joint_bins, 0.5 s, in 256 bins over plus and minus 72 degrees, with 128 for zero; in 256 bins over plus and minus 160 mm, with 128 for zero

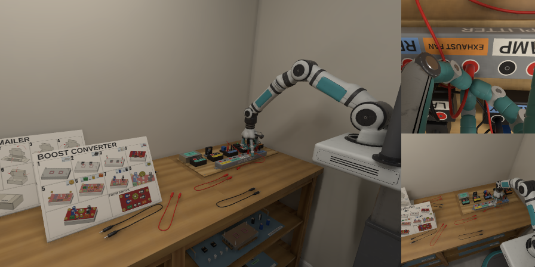R joints 3 56 80 -6 43 -33, 687 -46 71, 1 -8 -100, 82 57 -3, 2, tips 0 -8 133, 106 -35 135, 6 7 134, -6 8 133, -106 -34 135. Torso joints 814. Base. Camera -198 1065 570, 75 -59 -28, -61 -79 4

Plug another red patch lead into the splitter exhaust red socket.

128 131 126 128 127 128 1 128 128 128 126 129 130 128 128 128 128 128 128 133 129 131 128 128 128 128
